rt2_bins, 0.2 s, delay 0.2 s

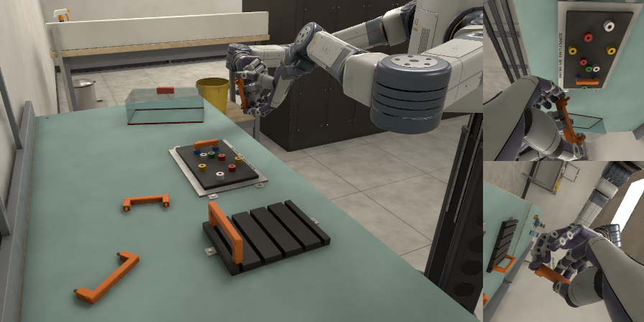R 568 84 196, 33 92 -21, -92 36 14, 7, tips 15 37 124, 24 58 126, 6 59 125, -10 40 60, -21 39 55. L 564 99 195, 91 -40 -14, 21 13 97, 81, tips 15 1 125, 21 -95 126, 4 -95 125, -12 -90 122, -27 -91 108. Base. Camera 480 1031 470, 9 -89 -44, -100 -10 -1

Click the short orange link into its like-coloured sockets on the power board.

0 128 128 128 128 124 130 255 128 128 128 128 128 128 128 128 128 128 128 128 128 129 127 117 136 131 128 128 128 0 128 130 128 128 126 128 128 126 128 128 124 128 128 125 126 128 128 128
